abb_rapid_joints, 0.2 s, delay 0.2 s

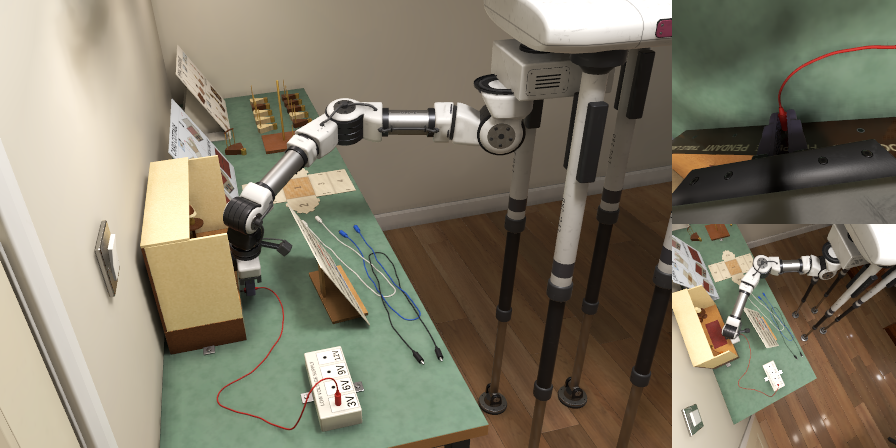R joints 16 95 -107 70 -90 83 -133, 853 146 850, 8 -21 -98, -13 97 -21, 11. Torso joints 646. Base. Camera 697 1276 1680, -4 -86 -52, -99 9 -7
MoveAbsJ [15.8,95.1,-106.9,70.4,-90.1,82.9,-133.4], vmax, fine, tool0;
g_MoveTo 10.6;
Set_torso [646.2];
Set_base [0.0,0.0,0.0];

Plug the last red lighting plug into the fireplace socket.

MoveAbsJ [13.5,94.4,-106.9,65.0,-89.7,83.3,-136.4], vmax, fine, tool0;
g_MoveTo 0.0;
Set_base [0.0,0.1,0.0];
